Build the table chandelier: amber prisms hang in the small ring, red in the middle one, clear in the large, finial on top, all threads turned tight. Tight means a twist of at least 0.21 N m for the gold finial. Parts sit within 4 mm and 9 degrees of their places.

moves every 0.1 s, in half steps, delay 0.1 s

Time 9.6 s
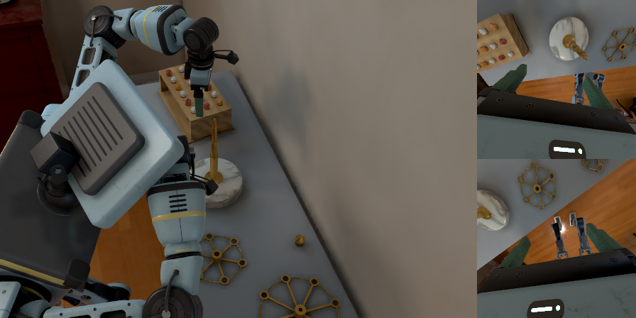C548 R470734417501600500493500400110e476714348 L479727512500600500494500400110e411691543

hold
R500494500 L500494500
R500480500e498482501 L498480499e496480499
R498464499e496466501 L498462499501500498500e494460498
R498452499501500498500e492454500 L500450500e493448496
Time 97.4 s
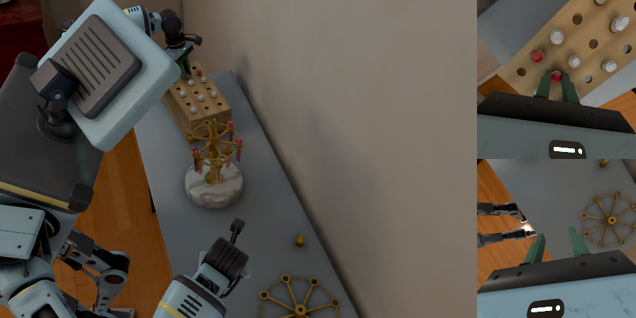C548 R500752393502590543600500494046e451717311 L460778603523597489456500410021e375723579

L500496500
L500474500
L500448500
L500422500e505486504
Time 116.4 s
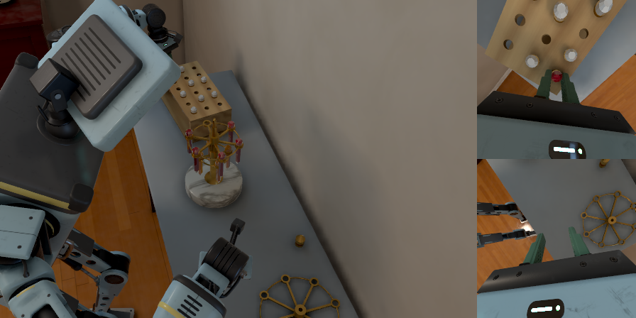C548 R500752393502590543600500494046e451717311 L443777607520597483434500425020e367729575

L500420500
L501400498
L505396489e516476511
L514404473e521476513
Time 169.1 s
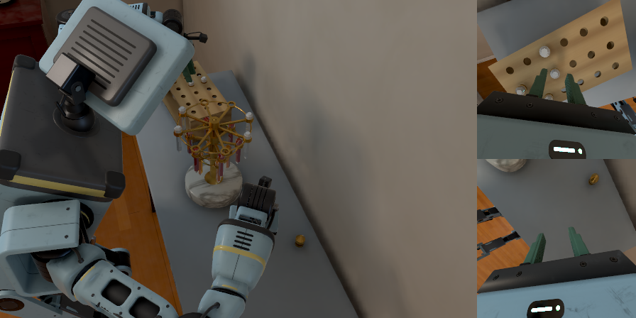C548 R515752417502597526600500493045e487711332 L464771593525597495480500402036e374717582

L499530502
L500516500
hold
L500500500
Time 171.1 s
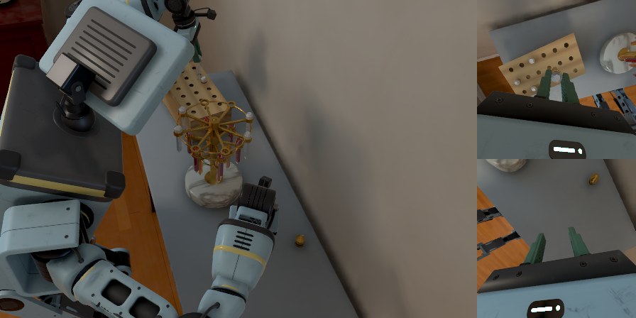C548 R515752417502597526600500493045e487712332 L472739579526597497486501401020e384709584

L546450414498490499500e563452498
L545450411498492499500
L544452413500492500500
L544448413500490500500
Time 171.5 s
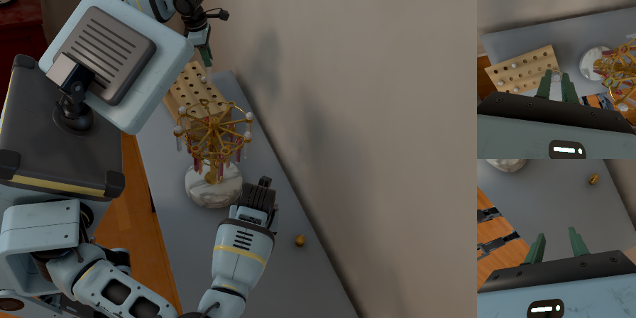C548 R515752417502597526600500493045e487711332 L483727556526597499494500400020e397698583

L544450413498490499500
L546448414498492499500
L546450414500492500500e572446461
L544454415500492500500
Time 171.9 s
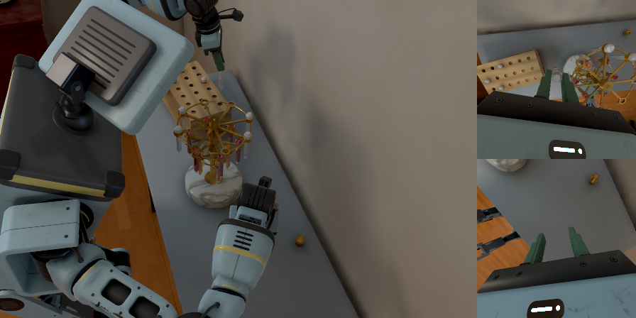C548 R515752417502597526600500493045e487711332 L492717540526597500500500400020e413684577

L539464424500492500500
L525490451499494498500
L511516476
L504518493
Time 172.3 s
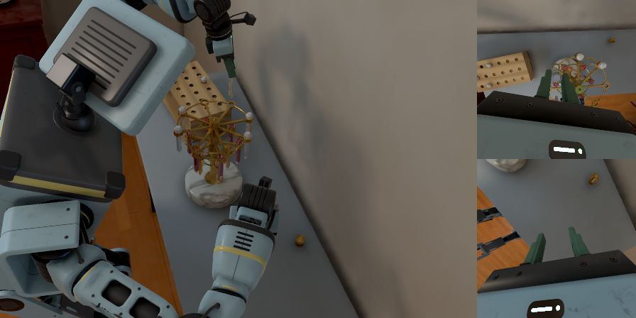C548 R515752417502597526600500493045e487711332 L500711523526597502507500400020e425675568

L501506498500500500500
hold
hold
L499514502
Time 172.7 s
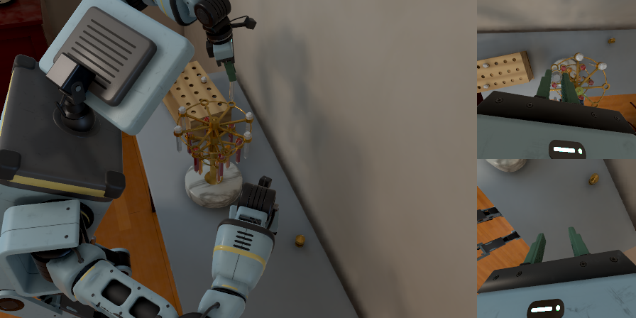C548 R515752417502597526600500493045e487711332 L500712522526597502507500400020e426675568

L500530500
L500552500
L498566499e502530513
L498574499e504534514
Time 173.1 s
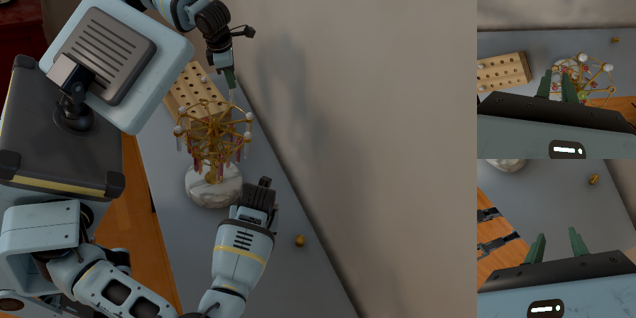C548 R515752417502597526600500493045e487711332 L500719522526597502507500400020e426677569

L498572499e503528511
L500554500e502520507
L500536500500500500513
L498518499
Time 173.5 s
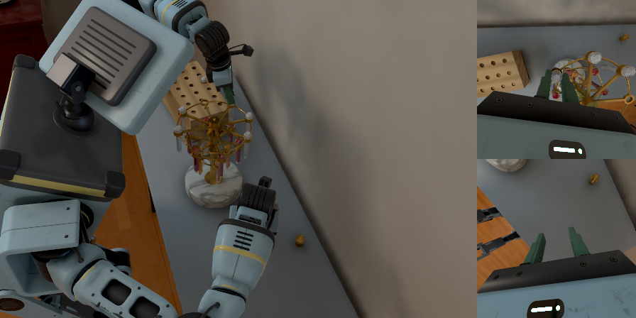C548 R515752417502597526600500493045e487711332 L500735522526597502507500400020e427683572

hold
hold
hold
hold
L498478506500500500503
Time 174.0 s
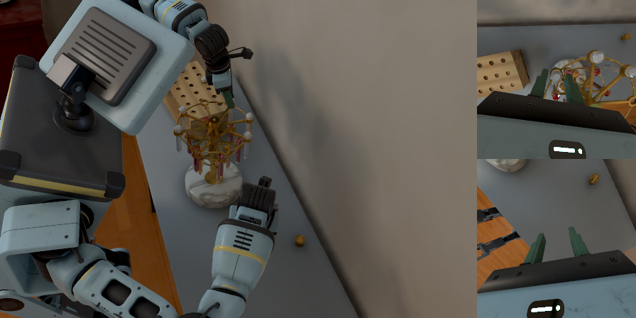C548 R515752417502597526600500493045e487712332 L500736522526597502507500400033e427684572

L495458515500502500500
L484466539500508500500
L474488567500512500500
L466506586500516500500
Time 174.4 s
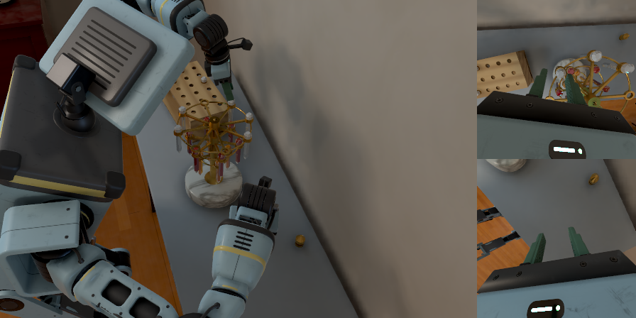C548 R515752417502597526600500493045e487712332 L499730525526597501505500400036e423683574

L465518592500518500500e434546533
L467528590502516501500e437552529
L472538588502516501500
L473546586500518500500
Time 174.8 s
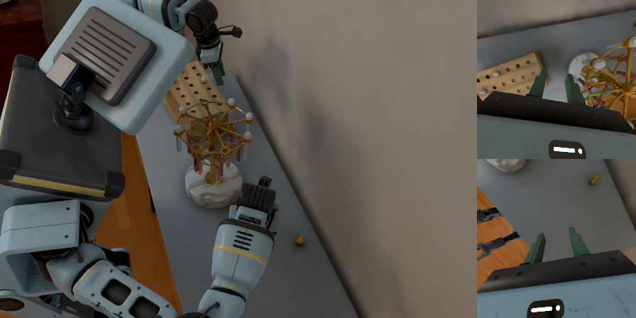C548 R515752417502597526600500493045e487711332 L491733546526597498491500400036e408693581

L473552584500516500500
L476552583502516501500
L476554583502516501500
L476554581502516501500
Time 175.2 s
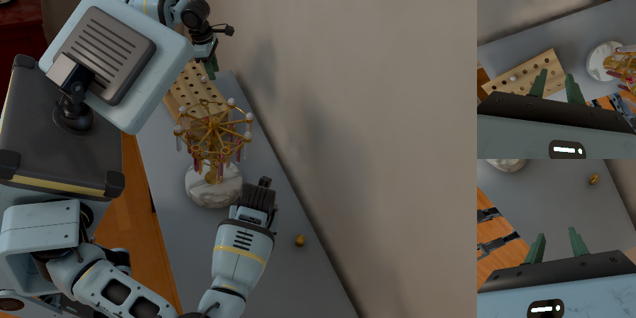C548 R515752417502597526600500493045e487711332 L485744565525597494478500402036e396702584

L474556582502516501500
L474554582500518500500
L476552581500518500500
L477552579502516501500
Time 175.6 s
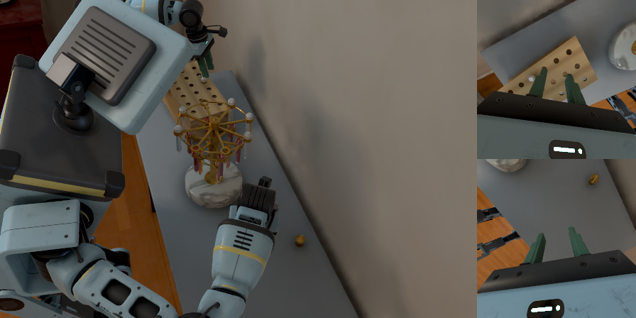C548 R515752417502597526600500493045e487711332 L480756583524597491466500406036e389708584

L479550571502514499500
L484546547500508500500
L491536522500504500500
L498520506
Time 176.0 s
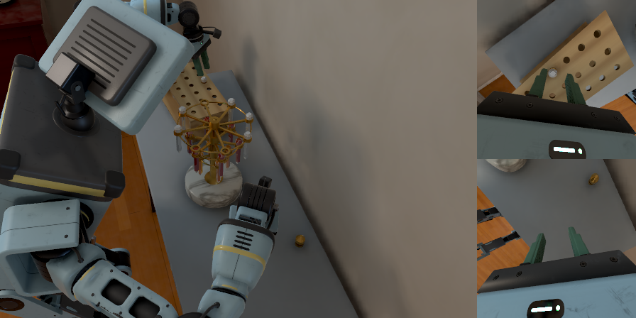C548 R515752417502597526600500493045e487711332 L476766597523597489457500410036e388709584

L500506500
hold
hold
L502516501
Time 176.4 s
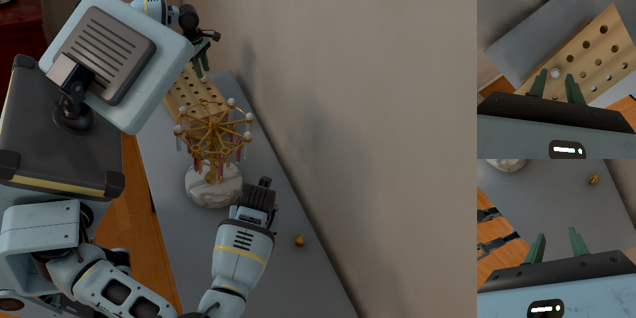C548 R515752417502597526600500493045e487711332 L475770599523597488456500410036e388710584

L504532501
L502534501
L500528500
L500514500
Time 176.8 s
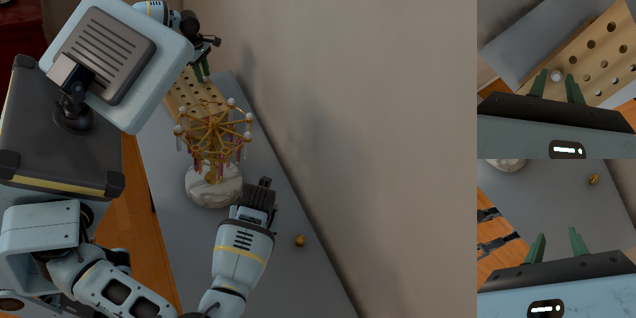C548 R515752417502597526600500493045e487711332 L476776599523597488456500410036e389710584

hold
hold
L500500500500500500464
hold
hold
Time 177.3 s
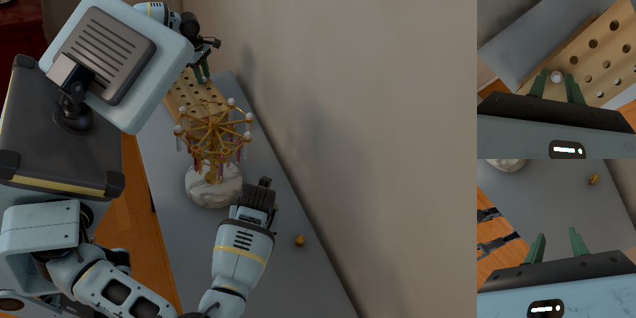C548 R515752417502597526600500493045e487711332 L476777599523597488456500410030e390710584

hold
L500488500
L500464500
L501434498
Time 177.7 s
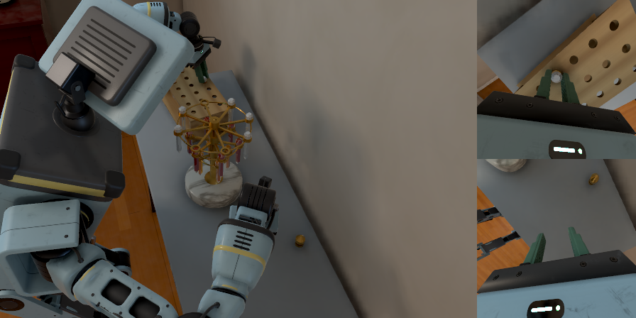C548 R515752417502597526600500493045e487711332 L476776599523597488456500410020e389710584

L501410498
L499398496
L500394487
L499404466500502500500
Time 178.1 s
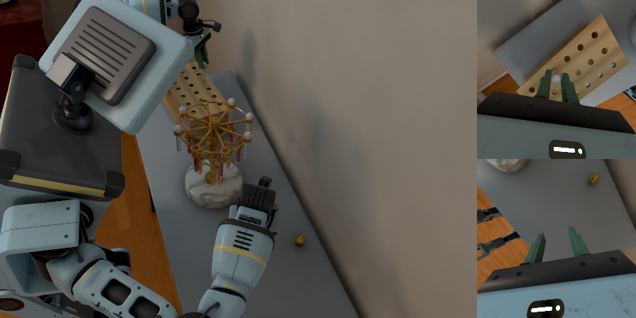C548 R515752417502597526600500493045e487711332 L476758598524597489456500410020e388708584

L498420437500506500500
L495430417500506500500
L495436409499506502500
L496440407498506501500e510488501
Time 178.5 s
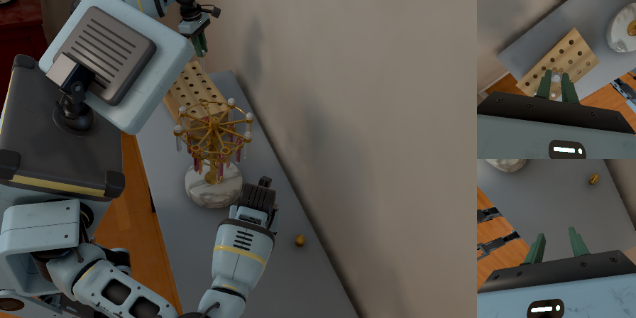C548 R515752417502597526600500493045e487711332 L475741589523597489454501411020e387706584

L498440408498506499500e512488501
L496440407498506499500e519482499
L496438407498508499500
L496440407499508502500
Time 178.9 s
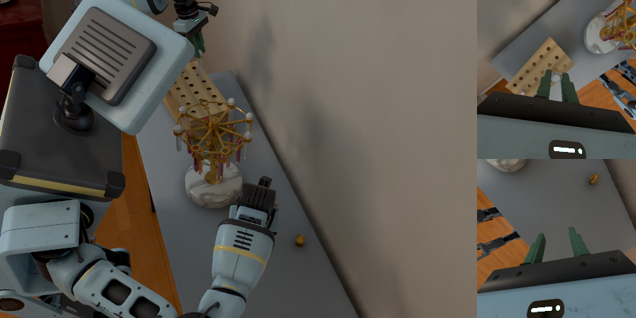C548 R515752417502597526600500493045e487711332 L474727568523597488450501413020e390702584

L496440407499506502500
L497442405498506499500
L497448403498506499500
L498456399498506499500
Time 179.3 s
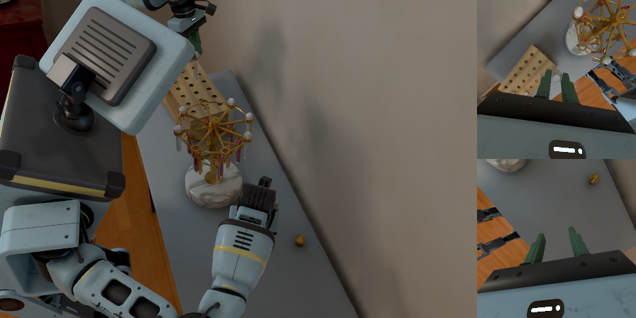C548 R515752417502597526600500493045e487711332 L472713545522597486445500416020e397693582

L503468397498506499500e547454481
L506480393500508500500e555456477
L509492392499508502500
L509496390498506499500
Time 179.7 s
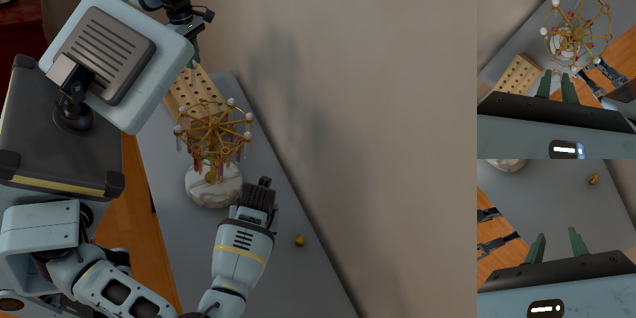C548 R515752417502597526600500493045e487711332 L472706525521597485442500419020e408682578

L509498390498506499500
L509502390498506499500e562454453
L512502389498506499500e564456446
L510504395498508499500e559458442
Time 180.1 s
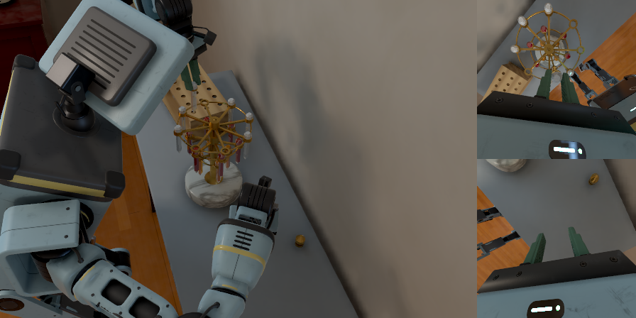C548 R515752417502597526600500493045e487711332 L474705498520597484438500422020e421671568

L508508400498506499500e555462439
L508516423498504499500e545476453
L506526460e528496477
L501524488
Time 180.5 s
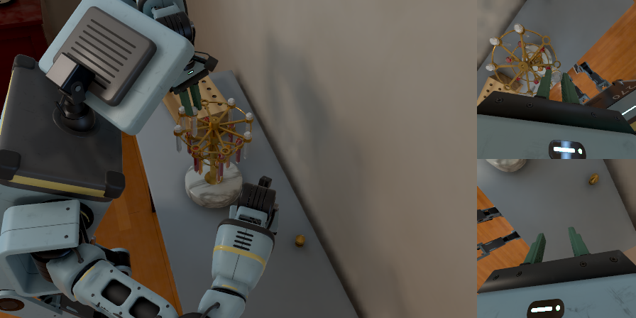C548 R515752417502597526600500493045e487711332 L476708477519597483434500424020e433663556

L500512500
hold
hold
hold
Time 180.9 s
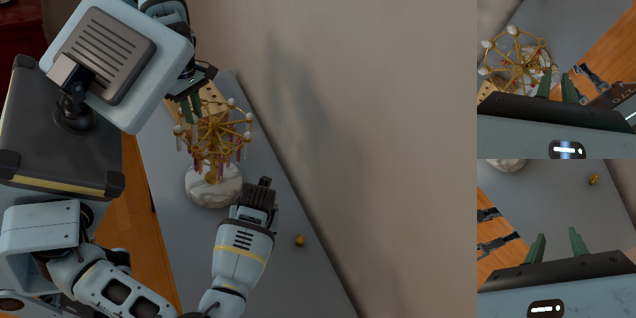C548 R515752417502597526600500493045e487711332 L476711475519597483434500425020e434663555

L502512501
L503528503
L501548502
L500564500
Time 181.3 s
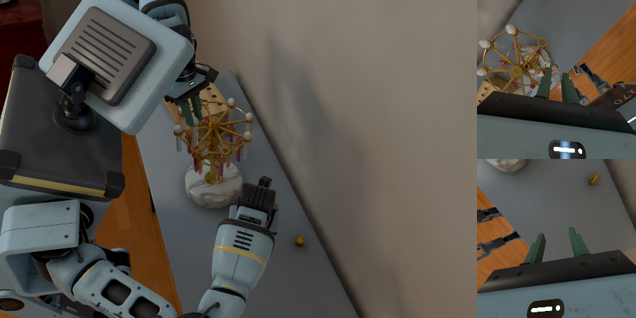C548 R515752417502597526600500493045e487711332 L477714475519597483434500425020e435664556

L501576498e519526506
L501580498e524530505
L500564500e518524503
L498540499500500500513
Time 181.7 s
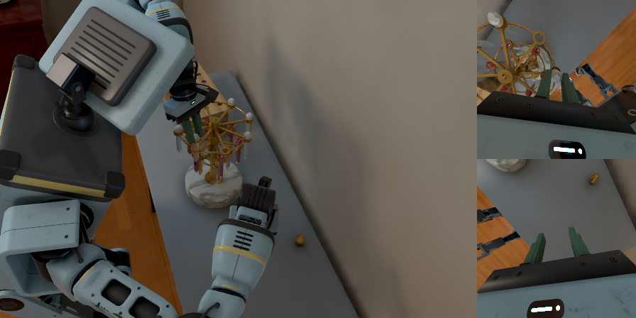C548 R515752417502597526600500493045e487711332 L477730475519597483434500425020e438669557

L498518499
L500506500
hold
hold
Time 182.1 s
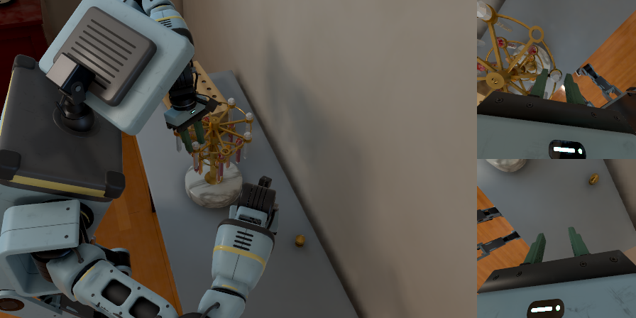C548 R515752417502597526600500493045e487711332 L477735475519597483434500425033e440671557

hold
hold
hold
hold
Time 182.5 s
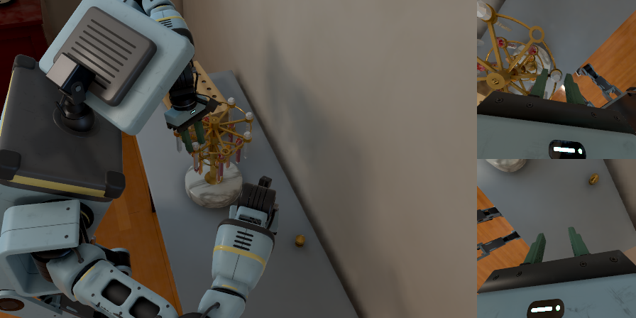C548 R515752417502597526600500493045e487711332 L477736475519597483434500425033e440671557

hold
L500472500
L496444505500500500503
L486436527500498500500
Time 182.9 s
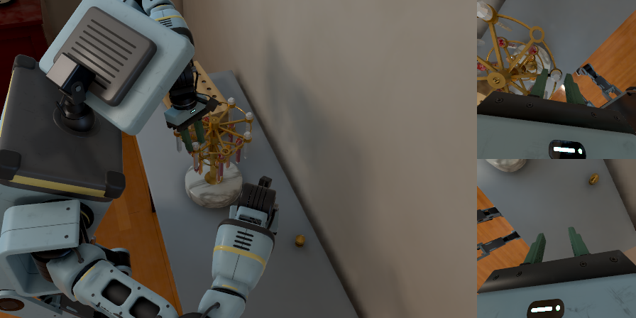C548 R515752417502597526600500493045e487712332 L477735475519597483434500425033e439670557

L475444551500494500500
L463468575500492500500e432520555
L457488590500490500500e420540566
L453498595502488501500e414548564
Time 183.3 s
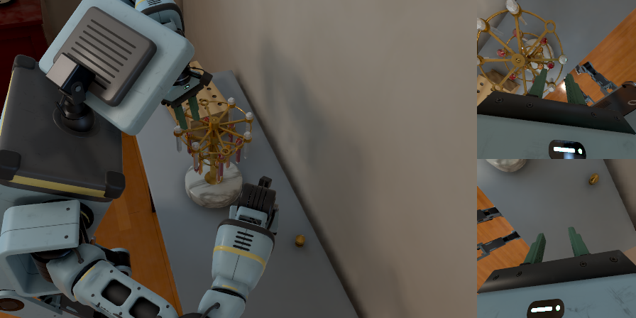C548 R515752417502597526600500493045e487711332 L472722486520597483437500422036e427670565

L453500597502488501500e410556559
L453500595500488500500e406564551
L455506597502488501500e406572543
L462514599502488501500e413580533
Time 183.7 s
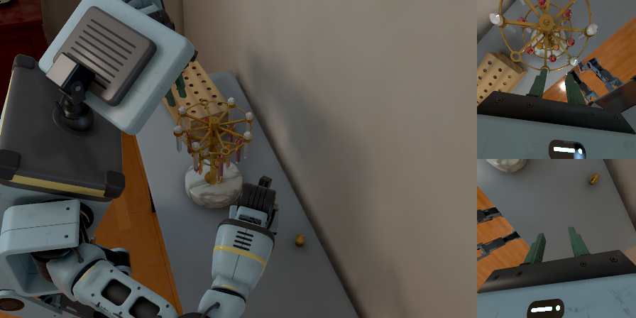C548 R515752417502597526600500493045e487711332 L461721507522596485444500417036e407683578

L468524601502488501500
L475534599502488501500
L482542597501488502500
L489550595501486502500
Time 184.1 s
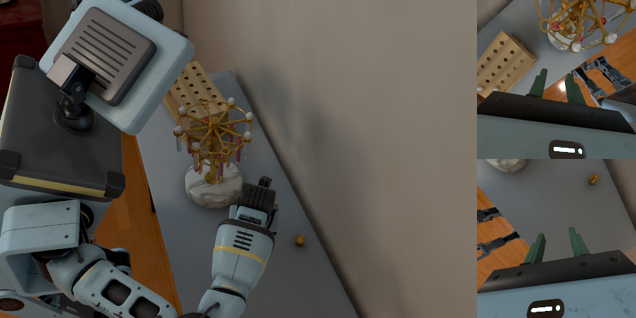C548 R515752417502597526600500493045e487712332 L454726529523596487452500412036e388701584

L491556593502486501500
L493558594502488501500
L493556594502488501500e448550485
L491556593502488501500e455540483
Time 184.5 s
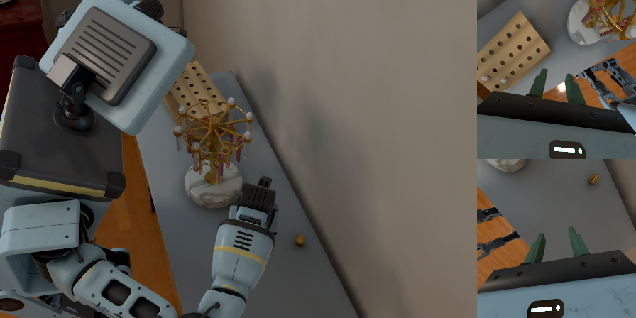C548 R515752417502597526600500493045e487712332 L452737549524597489460499408036e374718582

L493556594502488501500e459534484
L493556594502488501500e463528485
L493556594502488501500
L491556593502488501500
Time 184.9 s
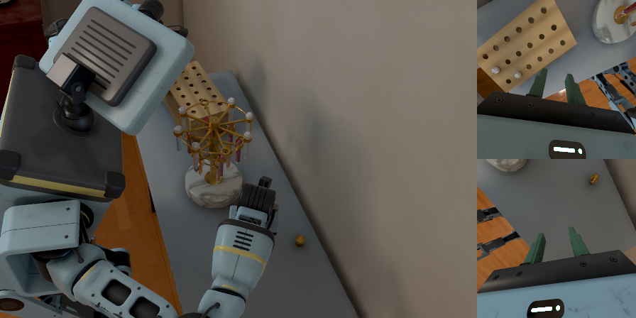C548 R515752417502597526600500493045e487712332 L450750569524597491468499405036e365725579

L492556591502488499500
L492554590502488499500
L495552582502490501500
L496546555502492501500
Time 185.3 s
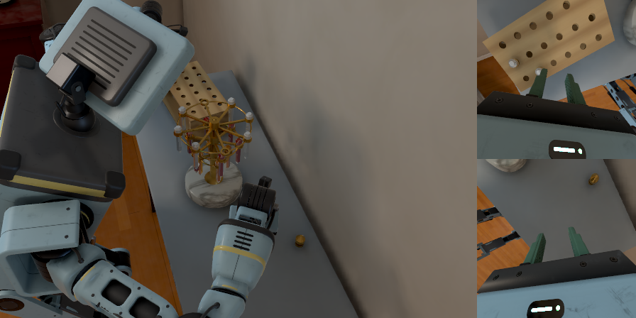C548 R515752417502597526600500493045e487712332 L449762589525596493477499403036e361729577

L500538529
L501522511
hold
L500500500
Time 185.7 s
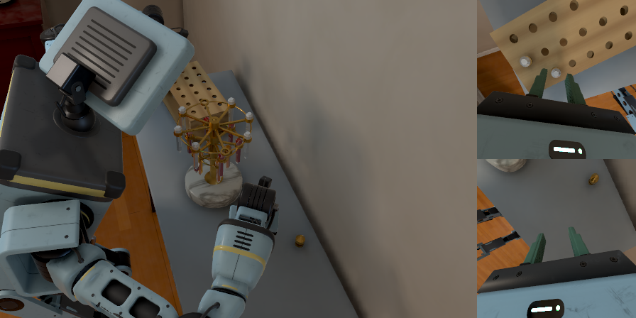C548 R515752417502597526600500493045e487712332 L448770597525597495480500402036e361729577

hold
L500502500
L501516498
L501532498e496496499
L501536498
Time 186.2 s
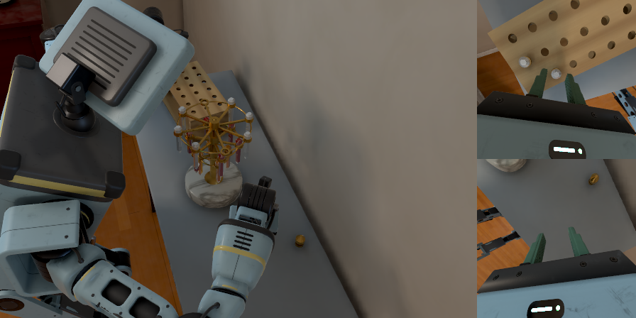C548 R515752417502597526600500493045e487712332 L448772597525597495480500402036e361729576

L500530500
L500518500
hold
hold
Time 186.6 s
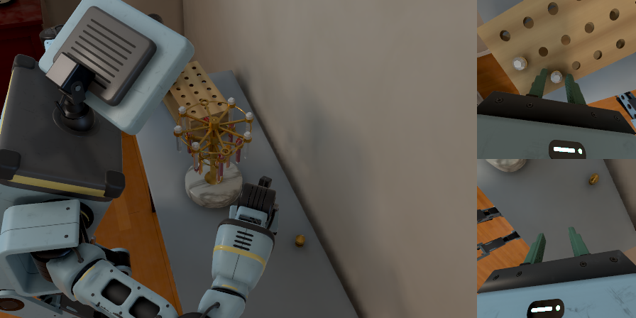C548 R515752417502597526600500493045e487711332 L448778597525597495480500402036e361729576

L500500500500500500464
hold
hold
hold
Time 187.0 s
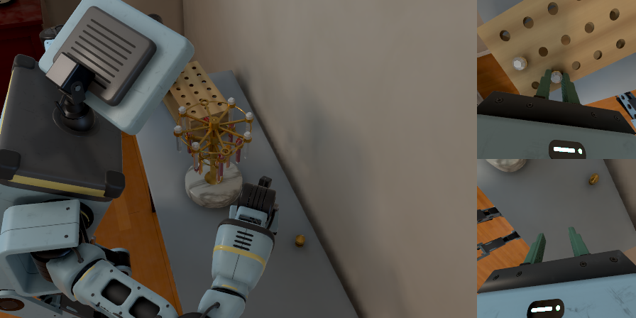C548 R515752417502597526600500493045e487711332 L448778597525597495480500402020e361729576

L500494500
L500474500
L500448500
L500420500
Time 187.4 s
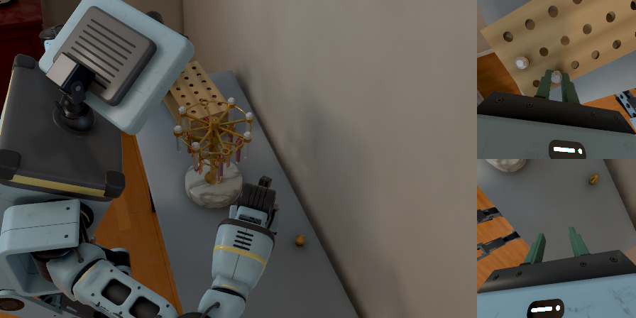C548 R515752417502597526600500493045e487711332 L448774597525597495481500402020e361729576

L501400498
L505396489
L511400476
L523418450
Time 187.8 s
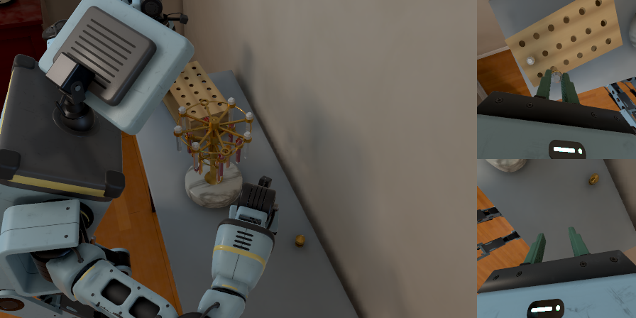C548 R515752417502597526600500493045e487711332 L449752595526597495480500402020e364727578

L534436427
L541444412
L542448408
L541450410498500499500
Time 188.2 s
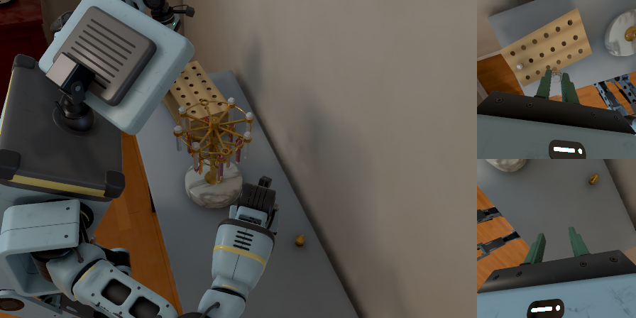C548 R515752417502597526600500493045e487711332 L456738579525597496481501402020e371720581

L539450409
L539450409
L541448410
L541448410e567434499
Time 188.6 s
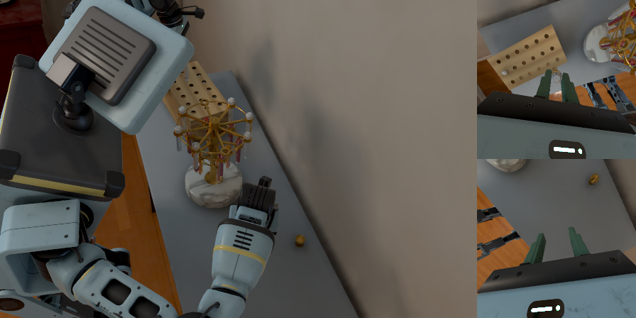C548 R515752417502597526600500493045e487711332 L464728561525597496481501402020e383708584

L540448407
L539452409
L541450412
L539454416
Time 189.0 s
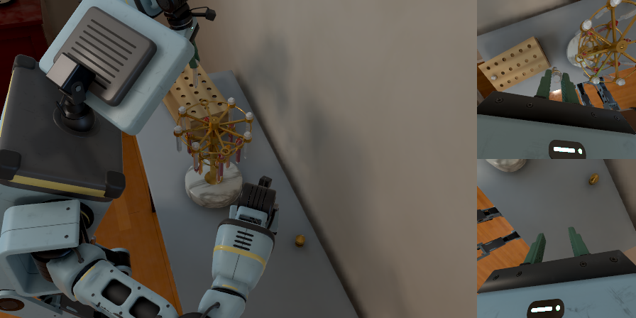C548 R515752417502597526600500493045e487711332 L472717541525597496481501402020e398692582

L536462421
L522490446e541474483
L509514476e518500497
L504516495
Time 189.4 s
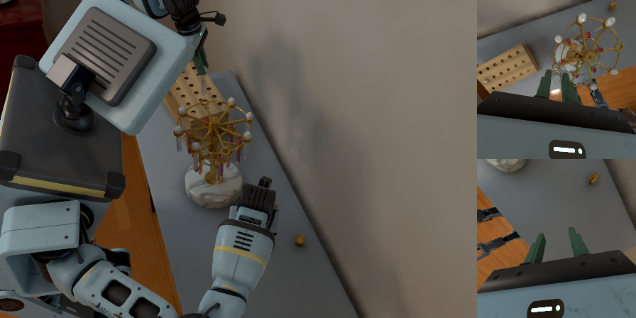C548 R515752417502597526600500493045e487711332 L480711524525597496481501402020e410680576

hold
L500502500
hold
hold
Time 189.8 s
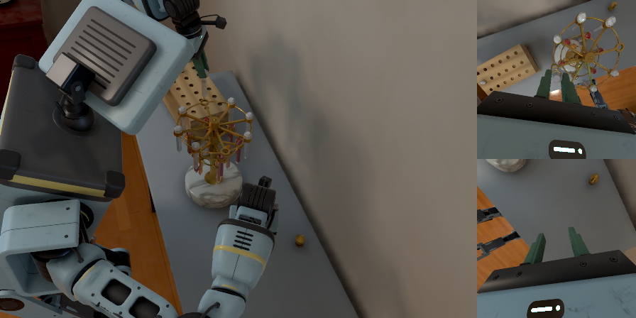C548 R515752417502597526600500493045e487711332 L480712524525597495481500402020e411681577

hold
hold
L499500502
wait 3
L501512498
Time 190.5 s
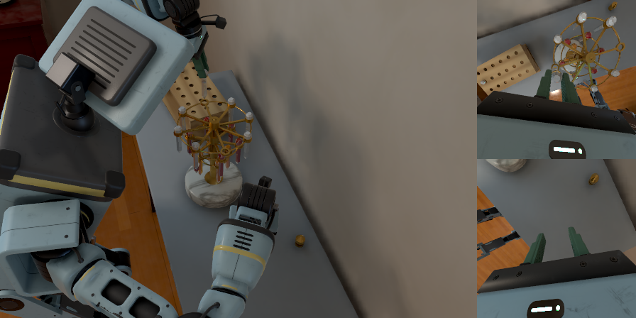C548 R515752417502597526600500493045e487711332 L480712524525597495481500402020e411681577

L501530496
L501550498
L498566499
L498576499
